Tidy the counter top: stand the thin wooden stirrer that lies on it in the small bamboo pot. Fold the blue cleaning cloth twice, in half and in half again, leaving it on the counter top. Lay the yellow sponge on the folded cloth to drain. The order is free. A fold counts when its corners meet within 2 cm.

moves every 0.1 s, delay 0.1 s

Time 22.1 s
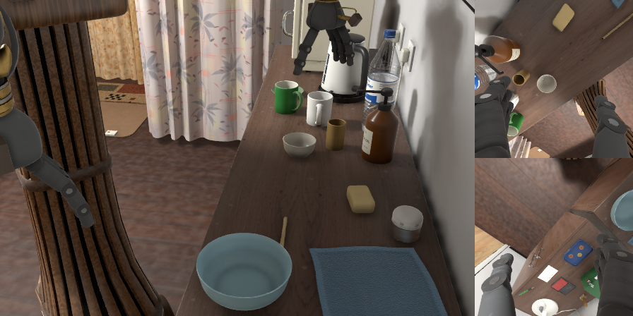C529 R439585361500600500582500558126t500425645i523574647m500574647r477574647e392552428 L553589527500600500418500442126t500576645i523426647m500426647r477426647e521515605

hold
Li500498499r500498499
Li500490495r500490495
Li500486493r500486493
Li500480489r500480489
Li500485491r500485491
Li500487491r500487491
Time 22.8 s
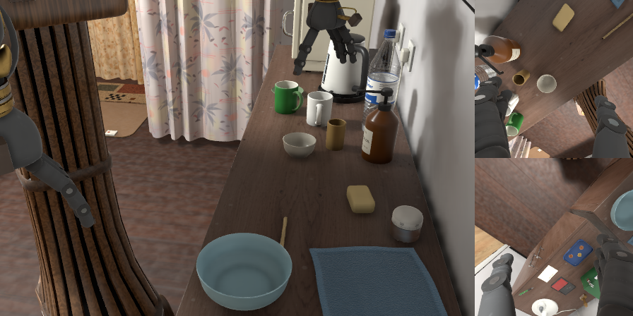C529 R439585361500600500582500558126t500425645i523574647m500574647r477574647e392552428 L553589527500600500418500442126t500576645i523412640m500426647r477412640e521515605

Li500491493r500491493
hold
Lt500499500m500501500
L500506496496498502500t500491500m500509500
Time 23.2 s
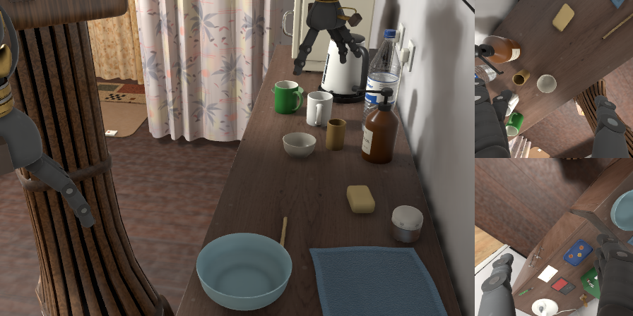C529 R439585361500600500582500558126t500425645i523574647m500574647r477574647e392552428 L553589527500600500418500442126t500576645i523399630m500426647r477399630e521515605

L500516491490494506500t500488500m500512500
L501524486485490508500t500489500m500511500
R500499501 L503528483481486509500t500491499m500511499
L503529483478484510500t500493500m500511500
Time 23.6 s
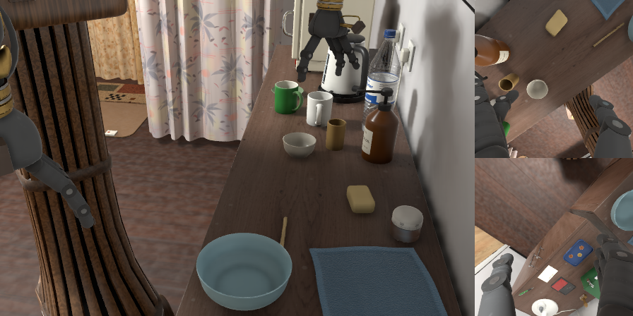C529 R439586361500600500582500558126t500425645i523574647m500574647r477574647e392552428 L553595522493599486424486436110t500565645i523398630m500438647r477398630e520519605

L501526485478484509500t500494500m500511500
L499523487478482507500t500494500m500512500
L498520488478481506500t500493500m500512496
L497517490480480506500t500492499m500512491
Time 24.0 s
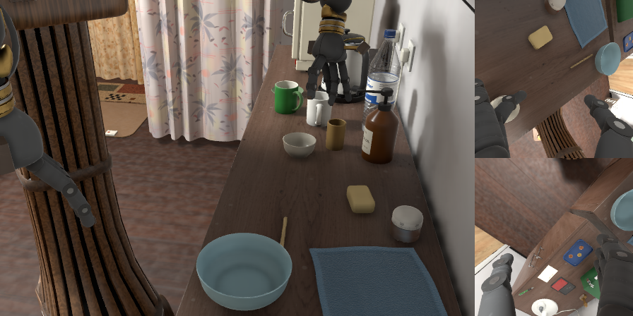C529 R440585361500600500582500558126t500425645i523574647m500574647r477574647e392552428 L553607515488587452446454430089t500558646i523398630m500451647r477398630e517521608

L496515492481478505500t500491500m500513485
L495513494481477505500t500491499m500511488
L494512495482476505500t500491495m500510492
L493510495484475506500t500491492m500510498
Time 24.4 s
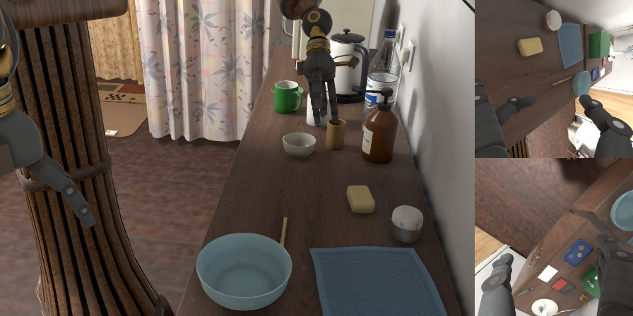C529 R440586361500600500582500558126t500425645i523574647m500574647r477574647e392552428 L552614511502568427474430434063t500549645i523398630m500468633r477398630e512526613

L492508495485474506500t500491489m500506499
L494506496488478505500t500488487m500505500
L495504497493485504500t500489491m500504500
L497501497496490503500t500491495
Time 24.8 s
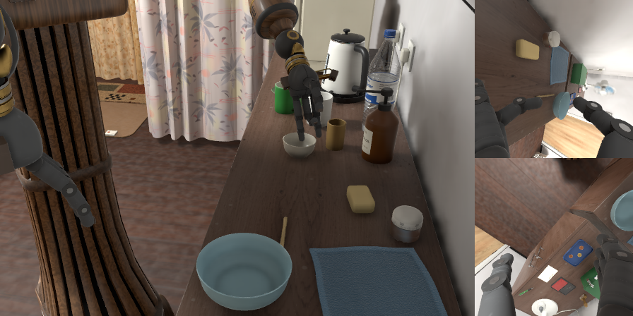C529 R439585361500600500582500558126t500425645i523574647m500574647r477574647e392552428 L550617509526552419503415447042t500536634i523398630m500476631r477398630e501539618

L498502497497492502500t500493498
L497503497497492502500t500494500
L497502497497492503500t500496500m500501499e488514500
L497502497497492503500t500494499i500501501m500506497r500501501
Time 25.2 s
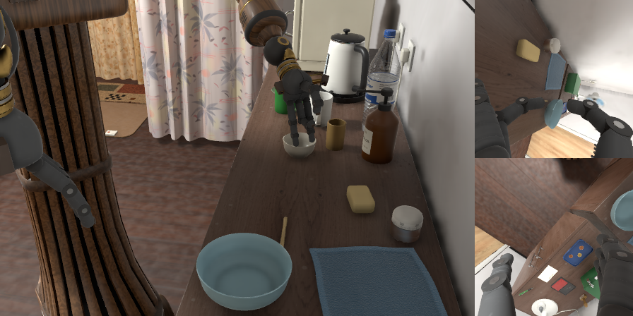C529 R440586361500600500582500558126t500425645i523574647m500574647r477574647e392553428 L549619507536549420513413453029t500526629i523398630m500479631r477398630e496545619

L497502496496491503500t500501500i500500499m500501500r500500499
L496504493497486506500t500497499i500501501m500506498r500501501
L495506490497483508500t500501500i500499499m500498501r500499499
L494508488498481510500t500498500i500497497m500497501r500497497
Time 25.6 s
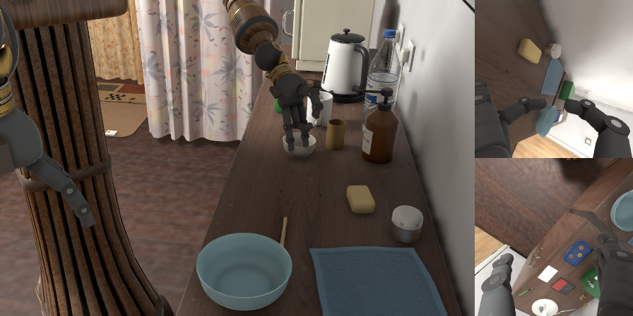C529 R439585361500600500582500558126t500425645i523574647m500574647r477574647e392552428 L548620505545547424526412461023t500524628i523400631m500483630r477400631e488554618

L492510481500479514500
L489514474503478518500m500498501
L488515468506481520500i500497497r500497497
L488516466509484521500
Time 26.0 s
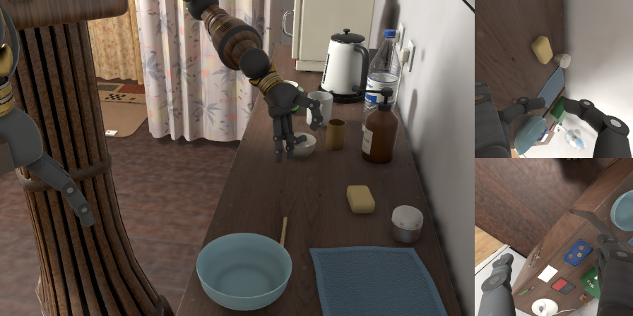C529 R439585361500600500582500558126t500425645i523574647m500574647r477574647e392552428 L544625498556558441555420474024t500522629i523400631m500480630r477400631e474573607

L488517465511487522500
L489517464512489522500
L489517464513491522500
L488518464514492522500
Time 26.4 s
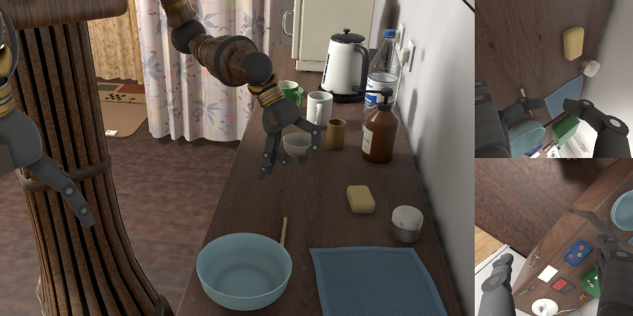C529 R439585361500600500582500558126t500425645i523574647m500574647r477574647e392552428 L539634482543582462582447478024t500522628i523400631m500480631r477400631e468588576

L487518464515493521500
L487516466515494520500
L488513471513495517500
L489509476511496513500
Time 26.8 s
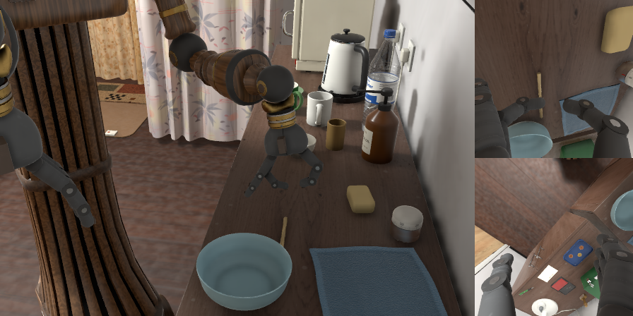C529 R439586361500600500582500558126t500425645i523574647m500574647r477574647e392552428 L533642466517597485596481480024t500522628i523400631m500480631r477400631e472588544

L490505483509497510500
L492501489506498507500
L496500495503499503500
hold
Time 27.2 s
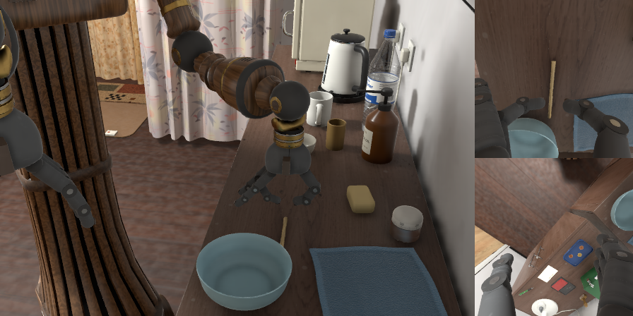C529 R439586361500600500582500558126t500425645i523574647m500574647r477574647e392552428 L528645458501600499599499483024t500522628i523400631m500480631r477400631e476582527

hold
hold
hold
L500510501
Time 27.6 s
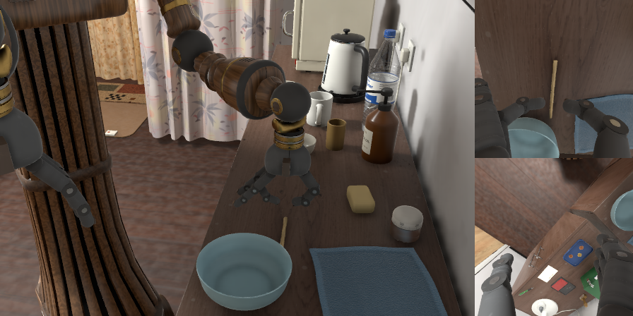C529 R439585361500600500582500558126t500425645i523574647m500574647r477574647e392552428 L528645458500600500599500484024t500522628i523400631m500480631r477400631e476581526

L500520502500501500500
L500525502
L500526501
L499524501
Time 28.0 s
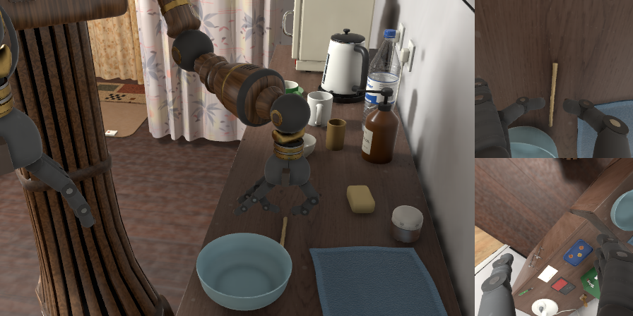C529 R439585361500600500582500558126t500425645i523574647m500574647r477574647e392552428 L528652458500600500598500483024t500522628i523400631m500480631r477400631e476581525

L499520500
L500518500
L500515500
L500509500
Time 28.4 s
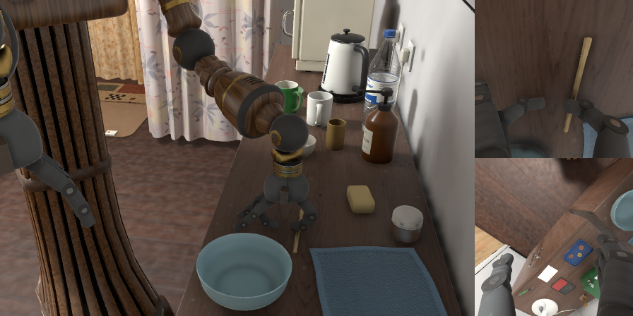C529 R439585361500600500582500558126t500425645i523574647m500574647r477574647e392552428 L528662459500600500599500483024t500522628i523400631m500480631r477400631e477580523

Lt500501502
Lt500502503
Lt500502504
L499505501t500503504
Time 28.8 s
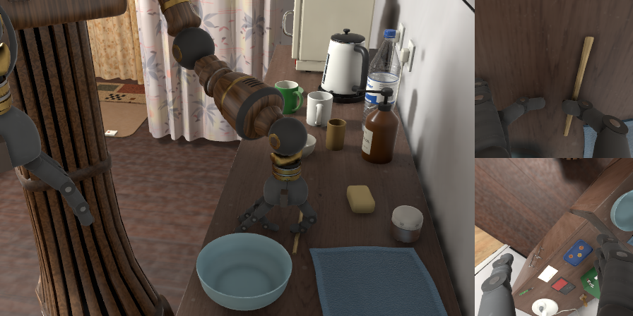C529 R439585361500600500582500558126t500425645i523574647m500574647r477574647e392552428 L528663458501600499599498483022t500520626i523400631m500480631r477400631e477579523

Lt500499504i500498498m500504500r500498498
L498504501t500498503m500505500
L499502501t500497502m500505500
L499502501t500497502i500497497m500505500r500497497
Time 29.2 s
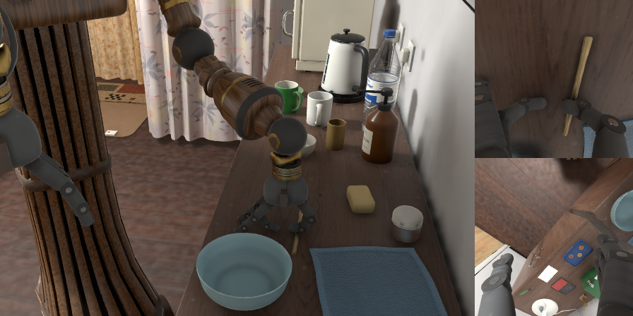C529 R439585361500600500582500558126t500425645i523574647m500574647r477574647e392552428 L528663458502600499599498483017t500518627i523400632m500483631r477400632e477580523

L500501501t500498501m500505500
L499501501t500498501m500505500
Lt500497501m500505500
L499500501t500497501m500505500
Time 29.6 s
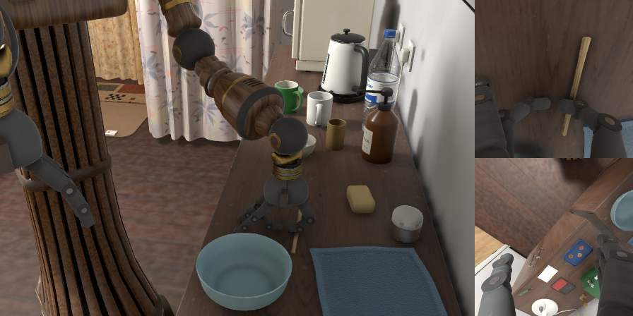C529 R439585361500600500582500558126t500425645i523574647m500574647r477574647e392552428 L528663458501600500599499483008t500514628i523401632m500488631r477401632e477580523

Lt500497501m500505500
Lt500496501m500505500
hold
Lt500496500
